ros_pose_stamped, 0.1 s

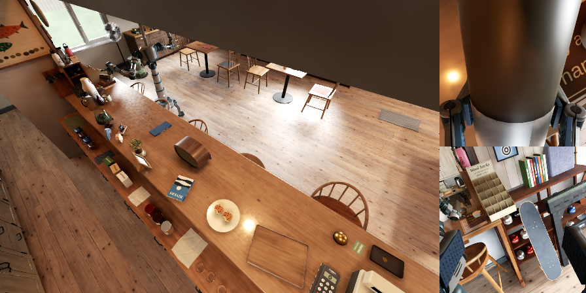R 246 -354 497, 43 90 -7, 87 -43 -22, 96. L 110 684 114, 28 28 -92, 85 -51 10, 62. Base. Camera -2795 1616 1383, 44 -50 -74, -78 -63 -4
right_pose: {position: {x: 0.2460, y: -0.3540, z: 0.4972}, orientation: {x: -0.658, y: -0.320, z: -0.532, w: 0.426}}
right_gripper: {position: 0.0960}
left_pose: {position: {x: 0.1105, y: 0.6839, z: 0.1141}, orientation: {x: -0.849, y: -0.490, z: -0.193, w: 0.052}}
left_gripper: {position: 0.0617}
base: {forward: 0.0000, left: 0.0000, turn_left: 0.000}

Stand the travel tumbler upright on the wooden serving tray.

right_pose: {position: {x: 0.2460, y: -0.3543, z: 0.4972}, orientation: {x: -0.658, y: -0.320, z: -0.532, w: 0.426}}
left_pose: {position: {x: 0.1117, y: 0.6910, z: 0.1227}, orientation: {x: -0.857, y: -0.448, z: -0.244, w: 0.070}}
left_gripper: {position: 0.0518}
base: {forward: 0.0000, left: -0.0001, turn_left: 0.000}
